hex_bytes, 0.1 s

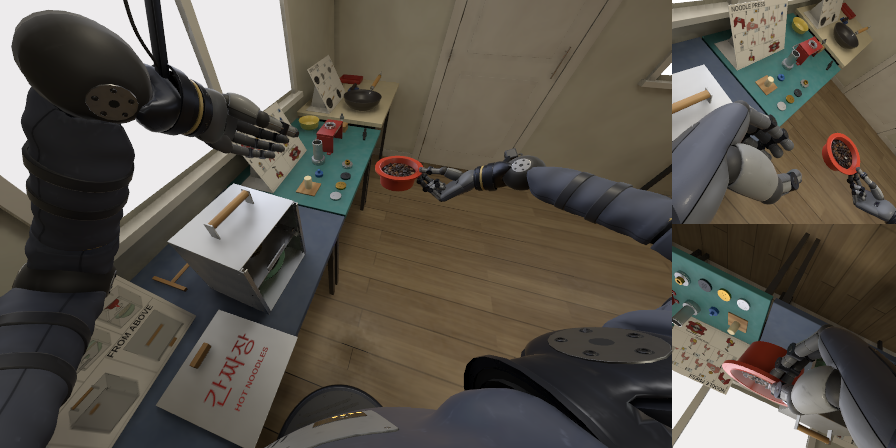R 245 377 529, -82 -8 57, -7 100 4, 0, tips 16 42 124, 24 57 125, 7 56 125, -10 43 56, -22 42 51. L -83 174 357, 82 48 31, 51 -38 -77, 22, tips 15 -28 124, 21 -66 125, 4 -65 125, -13 -65 121, -27 -67 109. Base. Head -16 48. Camera 733, 0 75 66, 100 0 0

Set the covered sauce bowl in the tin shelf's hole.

7F880880A800800800FFF8008008008008008008008008008008008008008008007F98017F2800800800C3B8008008008008008008008008008008008008008008006DC7FA892800800
